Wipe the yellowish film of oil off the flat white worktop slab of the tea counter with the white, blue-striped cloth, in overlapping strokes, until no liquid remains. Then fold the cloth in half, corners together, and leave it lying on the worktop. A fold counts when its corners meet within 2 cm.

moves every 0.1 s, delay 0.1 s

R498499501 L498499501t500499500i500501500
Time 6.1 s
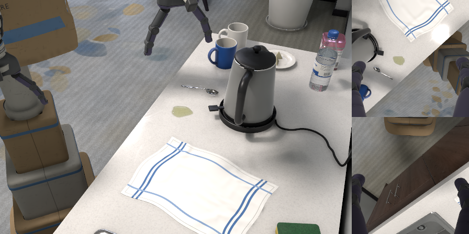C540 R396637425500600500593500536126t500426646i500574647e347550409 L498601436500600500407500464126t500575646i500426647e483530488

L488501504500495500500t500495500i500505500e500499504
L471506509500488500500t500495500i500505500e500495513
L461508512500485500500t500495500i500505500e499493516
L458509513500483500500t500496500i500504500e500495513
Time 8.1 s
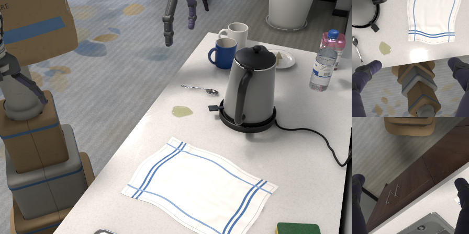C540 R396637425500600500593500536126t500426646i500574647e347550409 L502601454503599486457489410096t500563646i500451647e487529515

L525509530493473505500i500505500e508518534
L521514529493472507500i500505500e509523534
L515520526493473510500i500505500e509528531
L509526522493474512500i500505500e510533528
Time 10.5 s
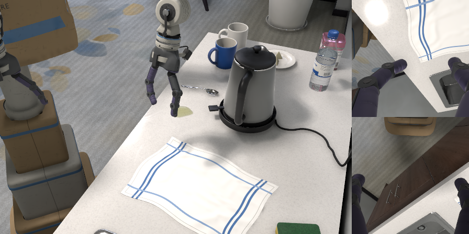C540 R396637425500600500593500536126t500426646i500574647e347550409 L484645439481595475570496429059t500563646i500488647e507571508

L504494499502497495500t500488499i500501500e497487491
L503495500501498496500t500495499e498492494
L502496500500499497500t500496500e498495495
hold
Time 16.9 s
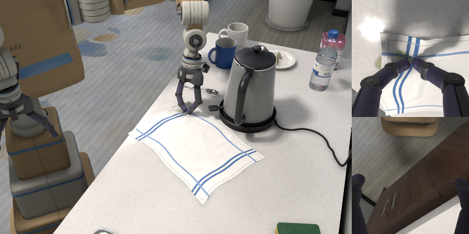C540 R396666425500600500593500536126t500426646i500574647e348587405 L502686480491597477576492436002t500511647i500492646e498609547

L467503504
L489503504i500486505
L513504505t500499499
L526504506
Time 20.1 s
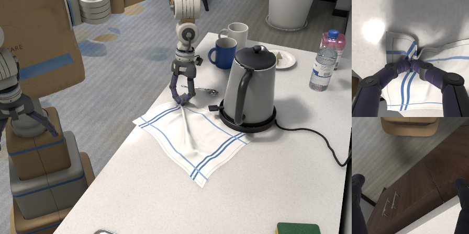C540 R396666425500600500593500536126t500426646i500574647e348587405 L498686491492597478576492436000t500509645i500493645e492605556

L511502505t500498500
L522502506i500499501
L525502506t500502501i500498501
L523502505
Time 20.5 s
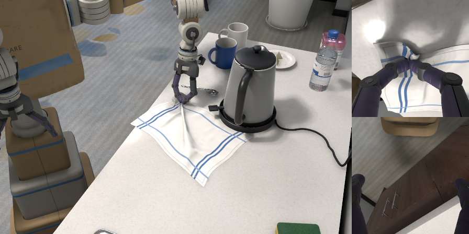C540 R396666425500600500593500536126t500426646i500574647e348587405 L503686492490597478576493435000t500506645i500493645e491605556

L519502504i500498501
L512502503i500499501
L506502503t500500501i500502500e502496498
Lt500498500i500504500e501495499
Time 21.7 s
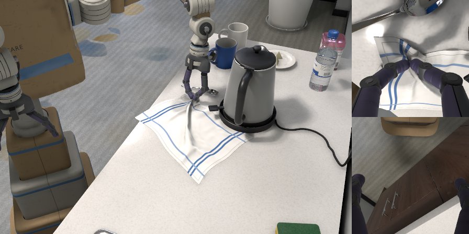C540 R396666425500600500593500536126t500426646i500574647e348587405 L510683494490597478575492434000t500507646i500492646e492601555

L478489471497513497500e510502486
L474493464496515497500t500503500
L473494461496515497500
L474494461496516497500
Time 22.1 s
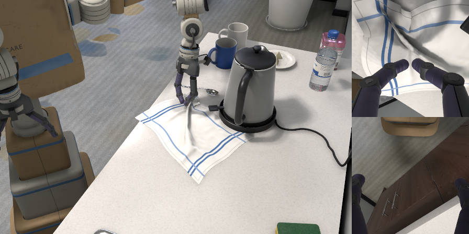C540 R396666425500600500593500536126t500426646i500574647e348587405 L501678479490597476559486420004t500510646i500490647e496601549

L478495462497517497500
L483496463497516497500
L492497465498516495500
L499497467500516494500
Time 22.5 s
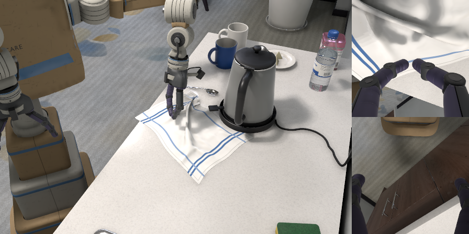C540 R396666425500600500593500536126t500426646i500574647e348587405 L493677462489596474536480409004t500511646i500490647e504606534

Re501499501 L503498467500516494500e508506458
L505499467500517494500e506497461
L507497468500517493500e503494463
L507498469501517493500e501492462
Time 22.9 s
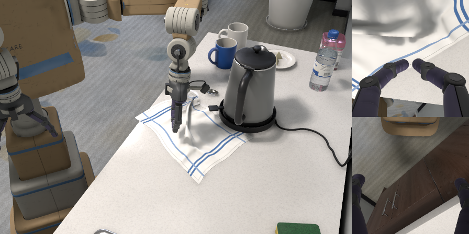C540 R396666425500600500593500536126t500426646i500574647e348586405 L495677447491597478510479403004t500511646i500490647e508609516

L509499473501516493500e500492467
L512499478501515492500e497493472
L516500485505513490500e496488471
L520501490508510489500e492483466
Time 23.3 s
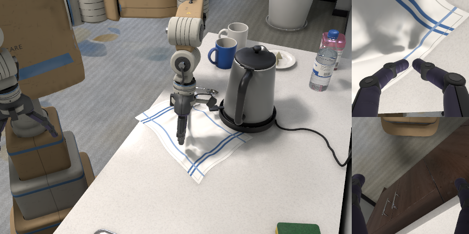C540 R396666425500600500593500536126t500426646i500574647e348587405 L501677436496598482484482403004t500511646i500490647e507606502

L523500494509508488500e491485468
L524501497510509487500e490485471
L525502499510509487500e489486473
L526501500510509487500e487487472
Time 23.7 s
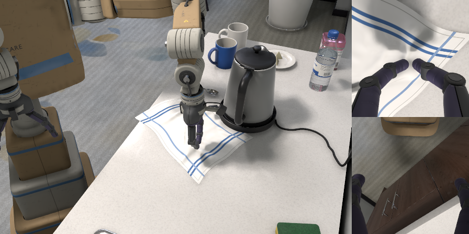C540 R396666425500600500593500536126t500426646i500574647e348587405 L512678434512599497468501405004t500511646i500490647e504598488

L526501500510508488500e486489473
L524502500509508488500e485490473
L514501500506505492500e490496483
Le495500491
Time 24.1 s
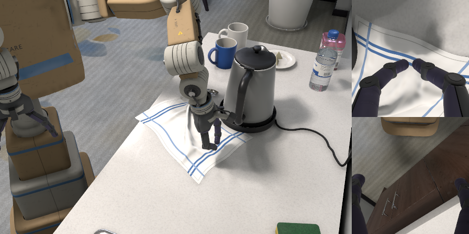C540 R396666425500600500593500536126t500426646i500574647e348586405 L524679434529595508458520411004t500511646i500490647e498593477

hold
hold
hold
hold
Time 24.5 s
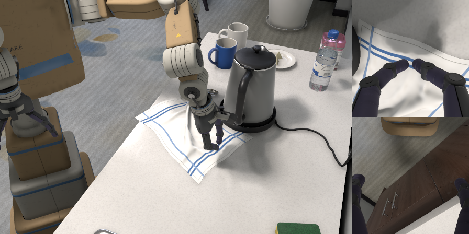C540 R396666425500600500593500536126t500426646i500574647e348587405 L525679434530595509458521412004t500511646i500490647e497593476

hold
L498499501
hold
hold
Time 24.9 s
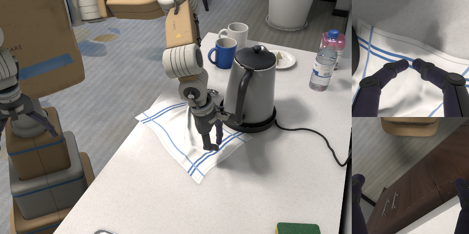C540 R396666425500600500593500536126t500426646i500574647e348587405 L524680434530595509458521412004t500511646i500490647e497593476

hold
Rt500512500i500488500 L499507501
L499514501
Rt500510499i500490499e500497501 L498514501
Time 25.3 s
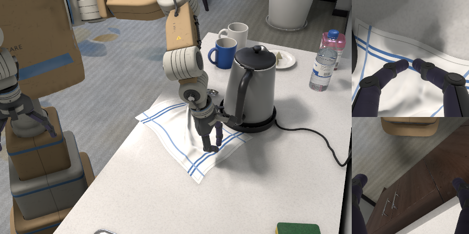C540 R396666425500600500593500536117t500433647i500566647e348587405 L524682434530595509459521412004t500511646i500490647e497594476

Rt500507499i500490499 L498511501
Rt500506500i500489500 L498507501
R498499501500499499500t500506500i500488500 L499505502
R499499501500494500500t500506500i500488500e499494502 L502504500500500500500t500503502
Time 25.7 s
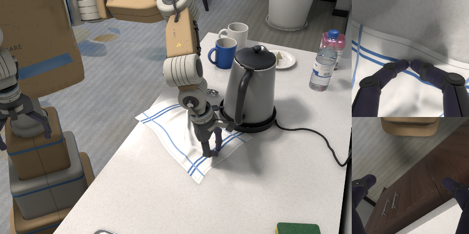C540 R396666425500600500593500537094t500443646i500553647e348586405 L524686433530595508458521411001t500507644i500490647e498596475

R500499501500488500500t500507500i500488500e499488505 L506504497499501499500t500504503
R500499501500481500500t500508500i500495500e499484507 L510503490497501498500t500506504
R499499500500475500500t500508500i500495500e498482508 L511503483496501497500t500509505
R499499500500470500500t500508500i500496500 L510503475495501497500t500511505
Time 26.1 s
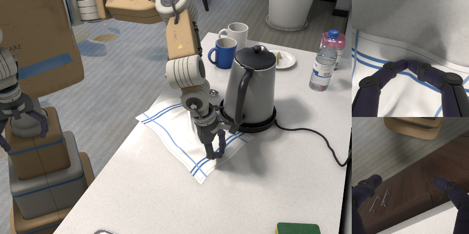C540 R396666425500600500583500556073t500452646i500542647e348581407 L527686430532595505458519411000t500504643i500489647e497597474

R499499500500467500500t500508500 L506503468493501497500t500512506i500501500
R499498499500466499500t500499500i500494499 L499503465491502497500t500514506
R499498500500466499500t500509499i500482497 L493503466490504498500t500515506i500502500e497510494
R499499501500467500500t500504500i500495500 L486504469491507499500t500516506i500503500e499510497
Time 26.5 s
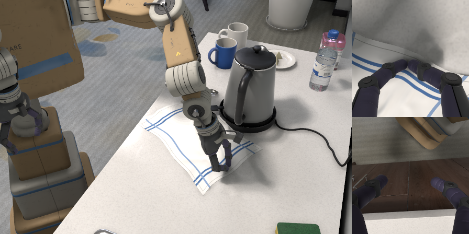C540 R396666425500600500550500586062t500459646i500538646e347577409 L530686418535593497457514411000t500504644i500488647e493599468

R499499501500467500500t500502500i500505501 L482504471492509500500t500516506
R498499500500466500500 L477504472492510502500t500517505i500503499
R498499500500466500500 L474505473492510502500t500517505i500503499
R499499500500466500500 L471505476493510502500i500503499
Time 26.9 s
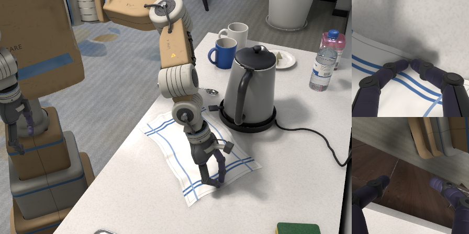C540 R396666425500600500494500600058t500462646i500536647e347574411 L522686404534592480446502416002t500509645i500490647e493601467

R499499500500467500500 L469505479495510502500t500515505
R499498501500466500500 L468505482497510501500i500501500
R498498501500466500500 L466505484498509500500
R498499501500466500500e501500500 L464505486499509500500
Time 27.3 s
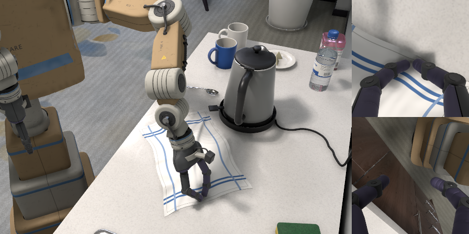C540 R396666425500600500451500587059t500462646i500537647e347572412 L512686395530590470436496423003t500511646i500492646e492601466

R499499500500467500500 L464505488500509501500i500499501
R499499500500467500500 L464505490502509502500
R499499501500466500500e500501499 L462505492504509502500i500499501
R498499500500466499500 L461505493504509503500t500510503
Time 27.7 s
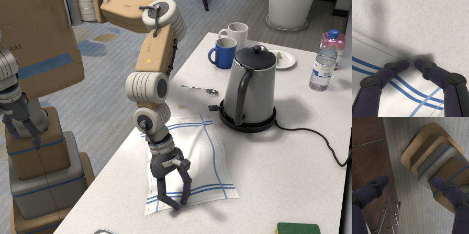C540 R396666425499600500411499546059t500462646i500537647e347571413 L496686389525590465426495433006t500514647i500491646e489600462

R498499500500466499500 L462505495504509503500t500508502i500499500
R499499501500469500500e501499502 L466505498504508502500t500507502
R499499501500472500500e501504498 L470505501504507502500t500505502
R499499501500477500500e501506496 L476505502504505502500t500505502
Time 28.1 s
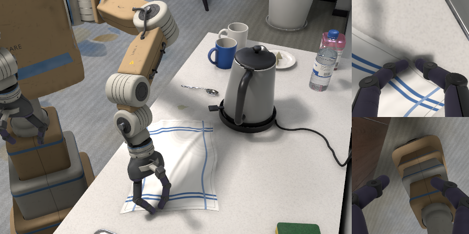C540 R396666425500600500400500498059t500462646i500537647e347571413 L482686386519592467419495442008t500515647i500490646e484600457

R499498500500482500500 L482505502503504501500t500504502
R499499500500487500500 L487505502t500504502
R499499501500492500500 L491505502502502501500t500504502
R498499501 Lt500504502
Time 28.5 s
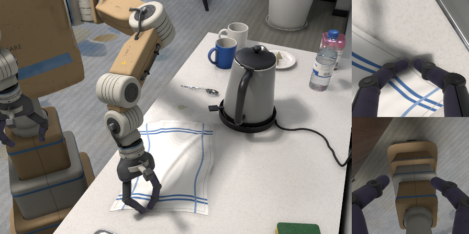C540 R396666425499600500404500474059t500462646i500537647e347572413 L477686386516593468416496445006t500512647i500489646e482599455

R498499500500499500500 Li500501501
Lt500504502
hold
Lt500503501
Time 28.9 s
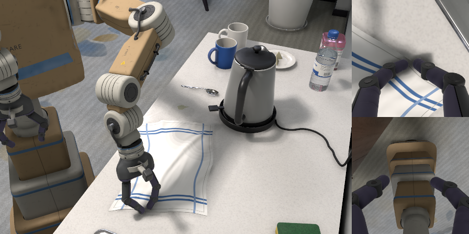C540 R396666425499600500404499472059t500462646i500537647e347571413 L476686386516594469416496446006t500512647i500489647e481599455

hold
R498498501
R497498501
hold
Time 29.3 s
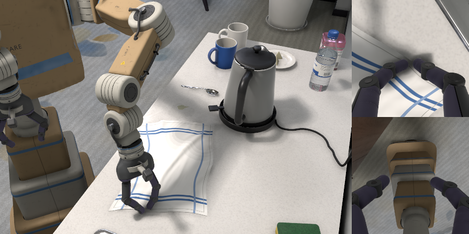C540 R396666425499600500404499472059t500462646i500537647e347571413 L476686386516594469416496446006t500512647i500490647e481599455

Lt500502500i500501500
R499499501
Lt500501500
L496499503501498502500i500501501
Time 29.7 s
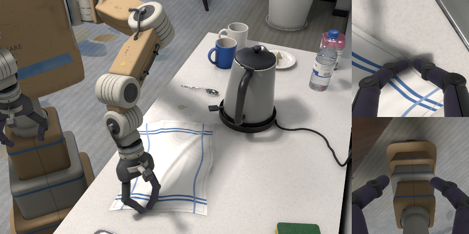C540 R395666425499600500404499472059t500462646i500537647e347571413 L476686386516594469416496446006t500512646i500490646e481599455

L497488504501494504500t500498499i500503499
L500480508501491505500t500493498i500508497
L503480516501488506500t500499500i500499500
L505486523501485507500t500501501
